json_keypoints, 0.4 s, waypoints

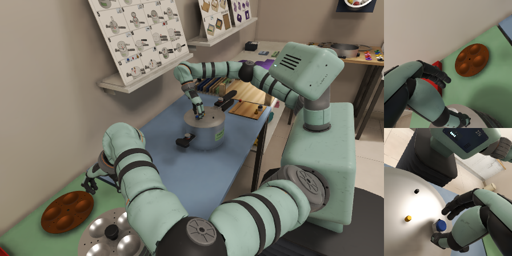R 547 -146 168, -1 1 -100, -82 57 1, 34, tips 13 17 104, 20 63 106, 5 64 105. L 543 384 217, 0 0 -100, -91 -41 0, 59, tips 12 -4 104, 18 -75 105, 3 -76 105. Base. Camera 113 611 685, 44 -70 -56, -87 -49 -5
{"right": {"points": [547.2, -147.2, 287.7, 568.7, -161.8, 167.5, 524.4, -130.9, 168.0], "thumb": [13.2, 17.3, 104.2], "index": [19.9, 63.4, 105.5], "middle": [5.3, 64.5, 104.9]}, "left": {"points": [543.0, 383.8, 336.8, 506.8, 367.6, 216.8, 578.9, 400.5, 216.8], "thumb": [12.5, -3.7, 104.1], "index": [18.0, -75.5, 105.3], "middle": [3.3, -75.6, 105.0]}, "base": [0.0, 0.0, 0.000]}

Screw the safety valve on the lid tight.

{"right": {"points": [547.5, -144.1, 293.3, 573.7, -136.1, 173.3, 521.4, -150.3, 173.2], "thumb": [13.4, 16.7, 104.2], "index": [20.1, 62.8, 105.5], "middle": [5.4, 63.2, 105.0]}, "left": {"points": [542.4, 384.6, 336.8, 506.2, 368.4, 216.8, 578.4, 401.3, 216.8], "thumb": [12.4, -3.4, 104.1], "index": [17.9, -75.6, 105.3], "middle": [3.3, -75.8, 105.0]}, "base": [-0.1, 0.1, 0.000]}
